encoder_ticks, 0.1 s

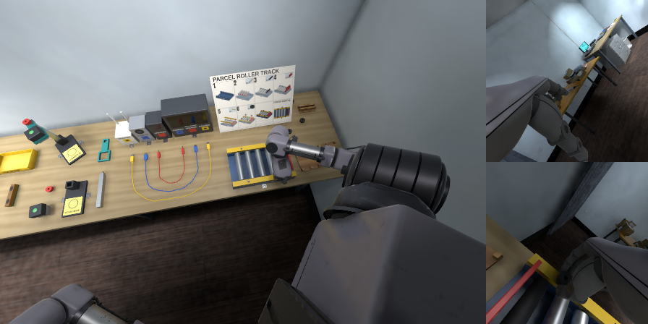R joints -24 35 106 61 -102 -127, 167 -383 80, 0 0 -100, -73 69 0, 26, tips 15 26 125, 22 66 125, 5 67 125, -11 40 66, -27 38 60. L joints 20 10 80 -54 -109 75, 436 495 297, -26 37 -89, 11 -91 -41, 96, tips 15 12 123, 26 -105 124, 5 -106 125, -16 -106 122, -40 -102 103. Torso joints 636. Base. Head -60 68. Camera 189 -49 924, 19 -32 -93, -87 -50 0
1774,2445,3251,2746,888,601,26,15,26,125,22,66,125,5,67,125,-11,40,66,-27,38,60,2276,2163,2957,1429,810,2907,96,15,12,123,26,-105,124,5,-106,125,-16,-106,122,-40,-102,103,636,0,0,2048,1366,2821

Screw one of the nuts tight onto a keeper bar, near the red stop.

1741,2497,3254,2830,990,699,22,15,25,125,22,61,125,5,63,125,-12,41,65,-27,38,59,2276,2162,2957,1428,810,2907,96,15,12,123,26,-105,124,5,-106,125,-16,-106,122,-40,-102,103,636,0,0,2048,1366,2821
